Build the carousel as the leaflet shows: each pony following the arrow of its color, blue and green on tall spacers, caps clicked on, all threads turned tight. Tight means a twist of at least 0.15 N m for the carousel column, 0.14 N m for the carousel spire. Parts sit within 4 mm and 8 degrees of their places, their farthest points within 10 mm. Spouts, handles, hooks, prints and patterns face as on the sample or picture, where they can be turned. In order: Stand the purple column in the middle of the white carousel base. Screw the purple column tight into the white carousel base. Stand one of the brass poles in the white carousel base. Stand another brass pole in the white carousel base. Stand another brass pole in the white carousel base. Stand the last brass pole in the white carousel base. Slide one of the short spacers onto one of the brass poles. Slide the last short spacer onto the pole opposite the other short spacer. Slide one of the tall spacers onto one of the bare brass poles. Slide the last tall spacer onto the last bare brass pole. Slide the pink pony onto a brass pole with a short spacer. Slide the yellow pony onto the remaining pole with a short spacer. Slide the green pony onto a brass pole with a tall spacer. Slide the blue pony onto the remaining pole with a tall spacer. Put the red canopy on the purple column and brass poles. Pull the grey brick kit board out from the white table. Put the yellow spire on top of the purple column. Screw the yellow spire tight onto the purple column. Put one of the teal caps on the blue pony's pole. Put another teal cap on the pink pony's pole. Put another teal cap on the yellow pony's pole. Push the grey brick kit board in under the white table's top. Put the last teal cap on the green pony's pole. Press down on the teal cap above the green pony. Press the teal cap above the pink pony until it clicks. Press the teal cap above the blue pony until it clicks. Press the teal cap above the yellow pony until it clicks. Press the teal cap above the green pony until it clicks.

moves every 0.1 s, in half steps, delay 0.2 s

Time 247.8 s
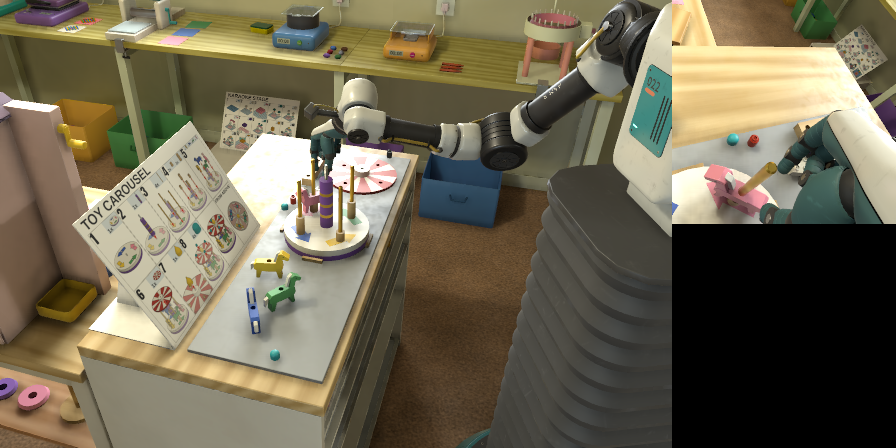C536 R489676552489598484453509588017t515524624i515570625m507543574r490540566l479539560e584648525

R481430436502518506500
R470464405503528508500
R463488387503532508500
R461494384503532508500
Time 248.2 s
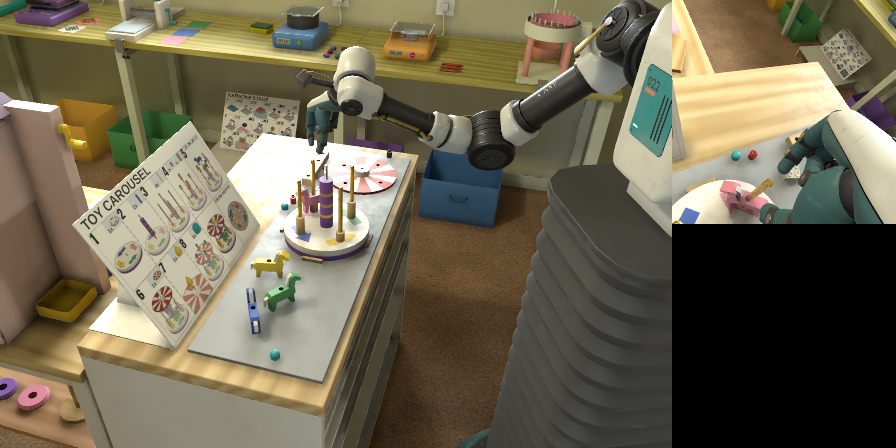C536 R485662540483598487464506593017t515524624i515570625m507543574r490540566l479539560e574648513

R465498386503532508500
R466500388504530509500
R466514392504530509500
R469534400503528508500
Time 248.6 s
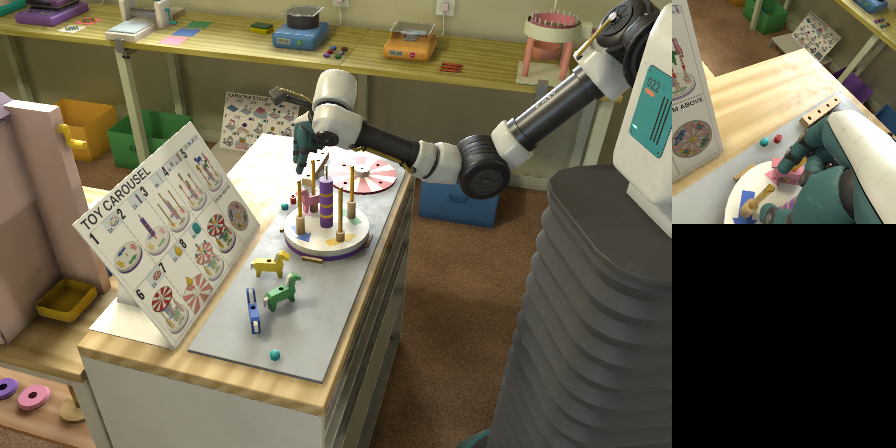C536 R476661517475597494486503599017t515524624i515570625m507543574r490540566l479539560e566646487

R475564420503522508500
R483588442502516506500
R489602462501512504500
R493596471499508503500
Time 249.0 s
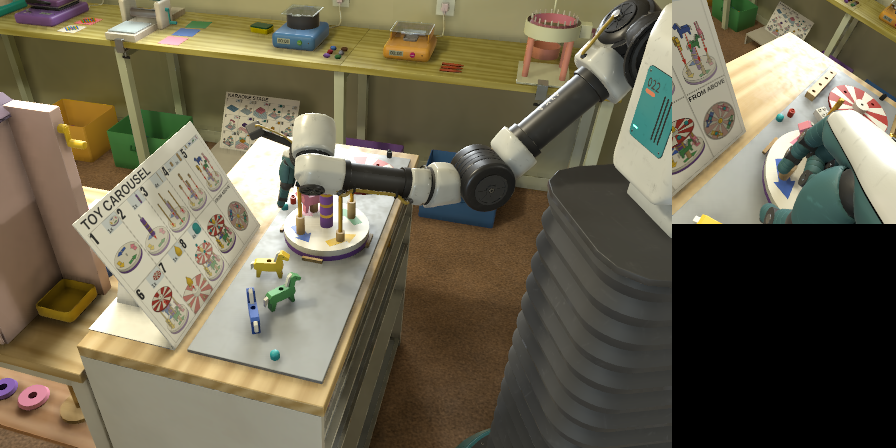C536 R470674500470596501503500600017t515524624i515570625m507543574r490540566l479539560e563642474

R497576481
R499552488
R502526496
hold
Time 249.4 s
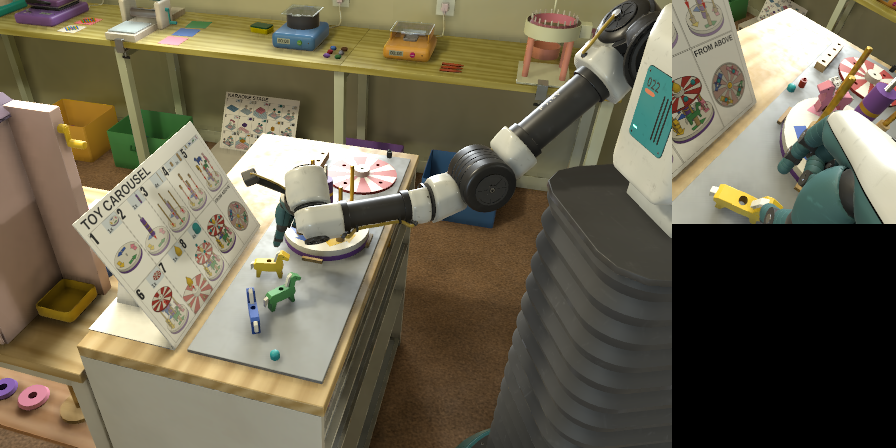C536 R469691496470595502507500600017t515524624i515570625m507543574r490540566l479539560e562640472

hold
R503496501500502500500
hold
R502496499
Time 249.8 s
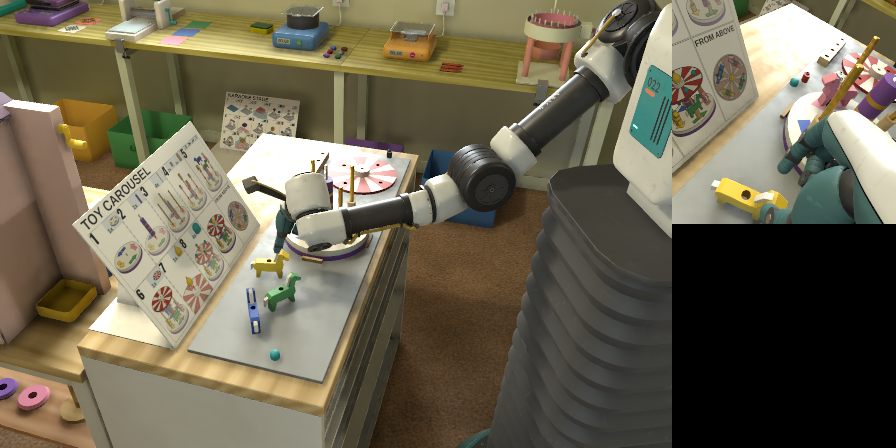C536 R469693496469595502507500600017t515524624i515570625m507543574r490540566l479539560e562640472

R503498498
R502508499
R501522497
R501530497
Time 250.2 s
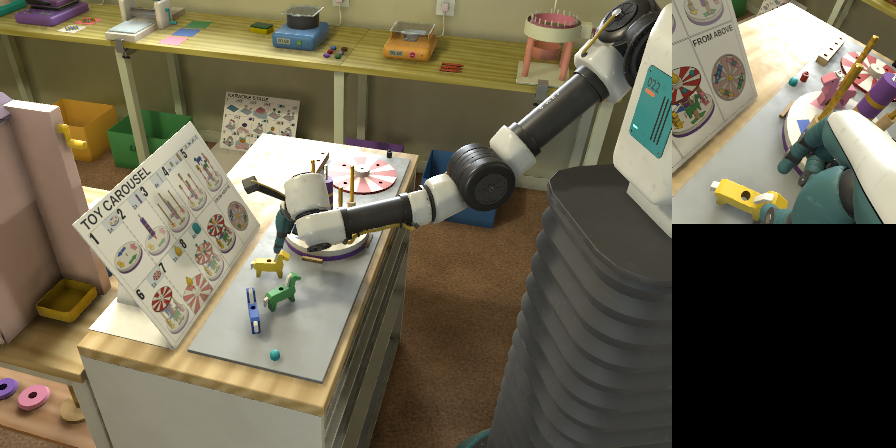C536 R469694496470595502508500600017t515524624i515570625m507543574r490540566l479539560e562640472

R501532497
R502528499
R503522498
R503512498
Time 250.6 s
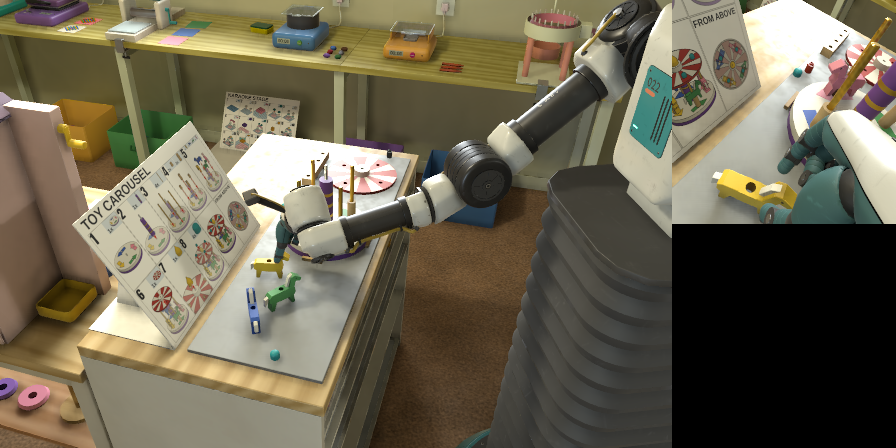C536 R468701496470595502508500600017t515524624i515570625m507543574r490540566l479539560e560638472

hold
hold
hold
Rt500505500i500496500
hold
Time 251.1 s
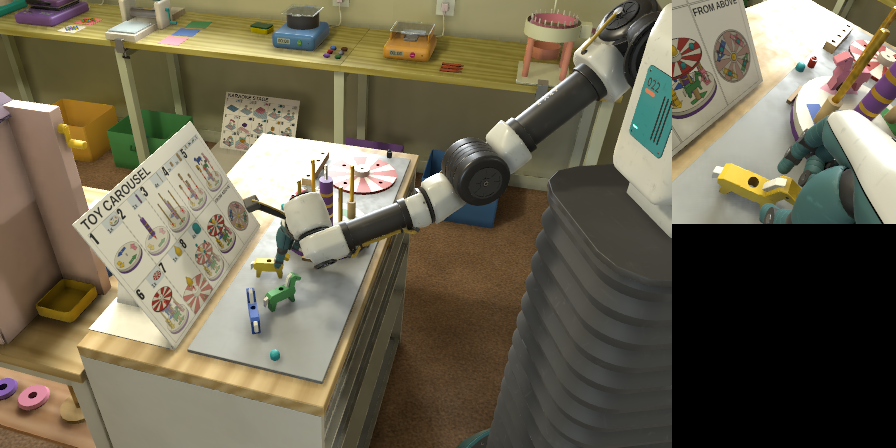C536 R468703496469595502508500600017t515524624i515570625m507543574r490540566l479539560e559637473

Rt500505500i500496500
Rt500505500i500495500
hold
Rt500504500i500495500
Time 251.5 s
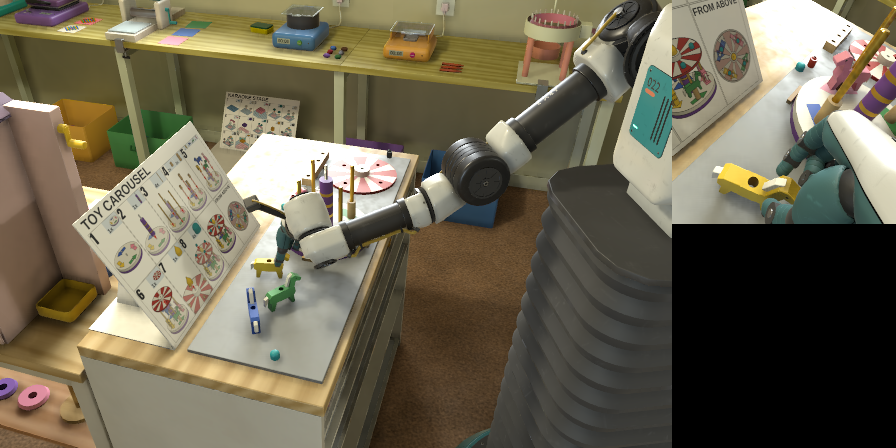C536 R468703496470595502508500600009t515530624i515565625m507543574r490540566l479539560e559637473

Rt500504500i501495500
Rt500505500i501495500
Rt500504499i500496499
Rt501509497i501492497m500500498r500501498l500501498
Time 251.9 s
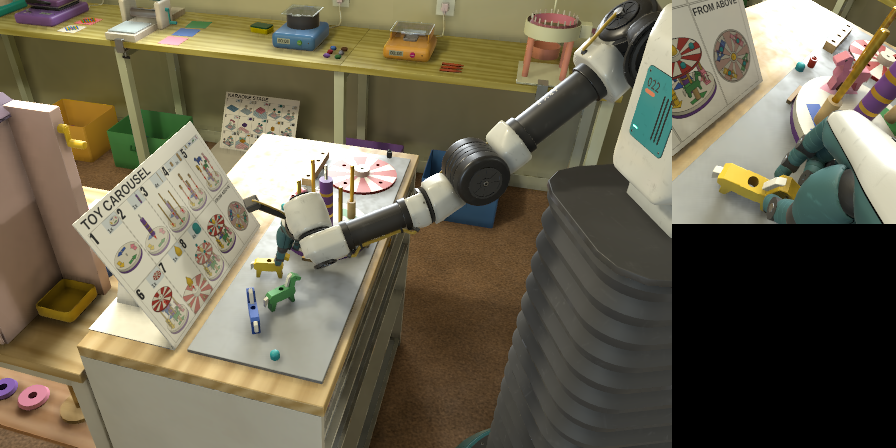C536 R468703496469595502508500600004t515533625i516561626m507543574r490540566l479539560e559637473

Rt501514495i502486495m500500497r500500497l501500497
Rt501514495m500500497l501500497
Rt501515495i502485495m500500497r500500497l501500497
Rm500500497r500500497
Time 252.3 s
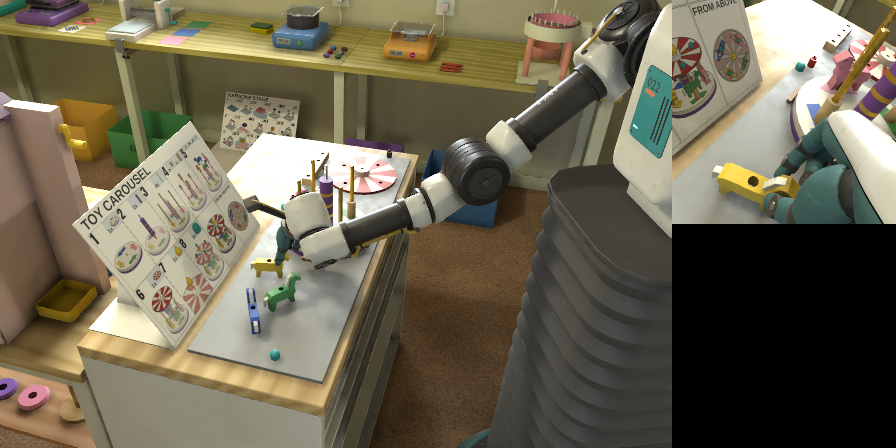C536 R468703496470595502508500600003t515534624i516560625m507544571r490540563l479539557e559637473

Rm500500497r500500497l500500498
Rm500500497r500500497l500500498
hold
R502486499m500500497r500501497l500501498
R504466499
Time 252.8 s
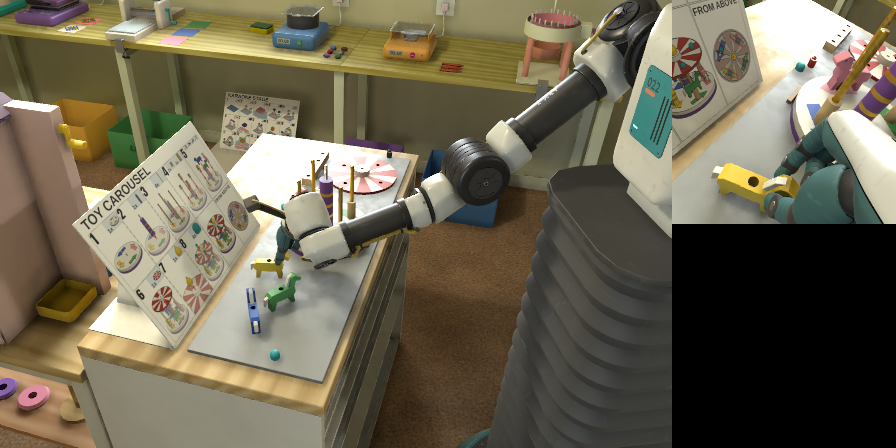C536 R468703496470595502508500600003t515534624i516560625m507544567r490540560l479539554e559637473

R509444503501496502500m500500497l500501498
R519430511501492502500
R528420517500490500500m500501498r499501499l500501499
R534412523500488500500
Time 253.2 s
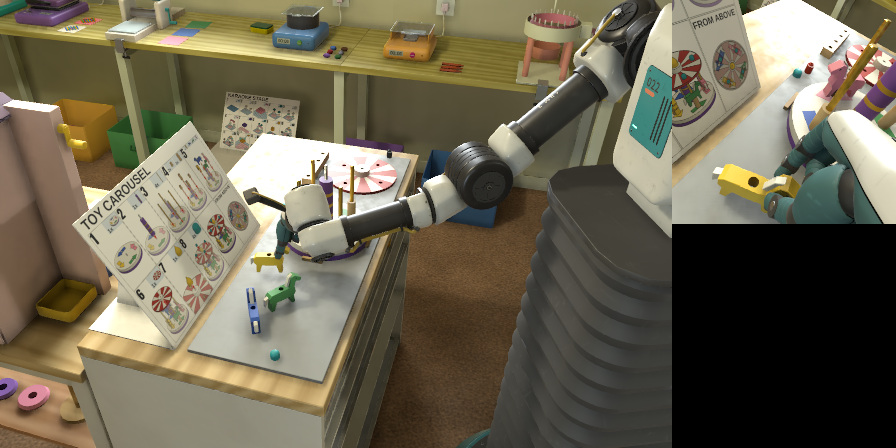C536 R469695497469595502506500600003t515534624i515560625m507544564r490541557l479541552e564643473

R537404526503486501500
R538404525503484501500r500502499
R537402523501484502500
R538402525500484500500
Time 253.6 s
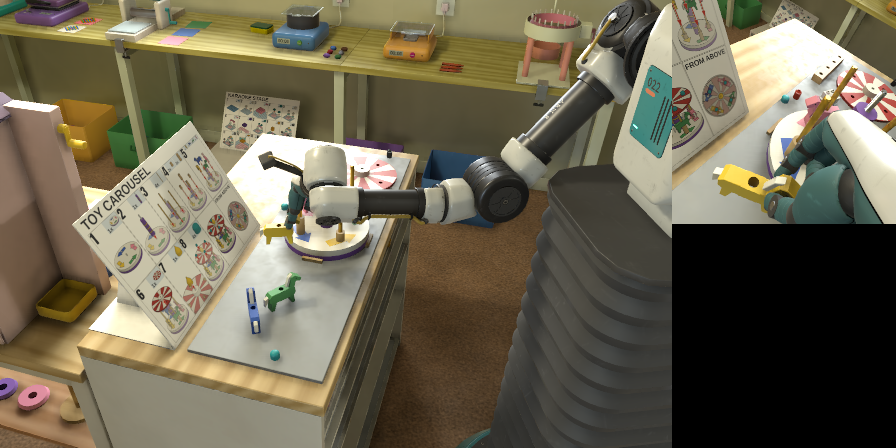C536 R476677502469595499496499600003t515534624i515560625m507545563r490542557l478541551e572649475

R542406530502484499500
R553418536502478499500
R565438543503474501500
R576468552501470502500
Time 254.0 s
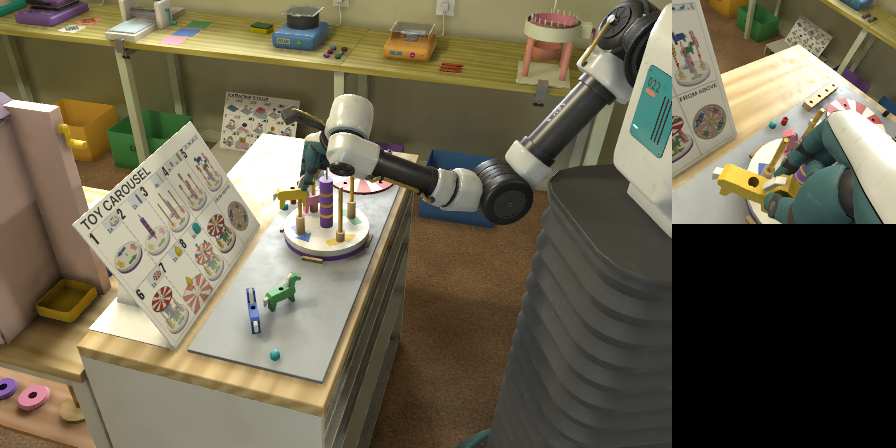C536 R485658507469595496484499599003t515534624i515560625m507545563r490543556l478541551e574652480

R580498555501468502500
R574522549503470501500
R558534536502476499500
R532540519500486500500
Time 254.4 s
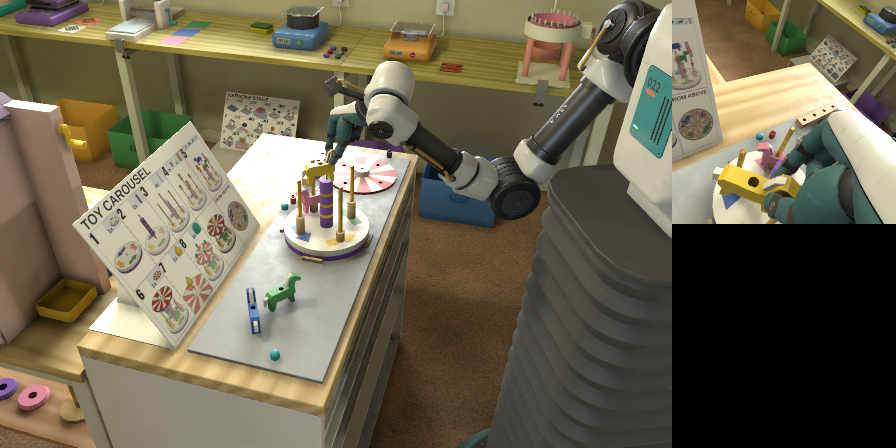C536 R500654518470595490463498593003t515534624i515560625m507545563r490543556l478541551e589660499

R512534504
R503518498
R499504496
hold
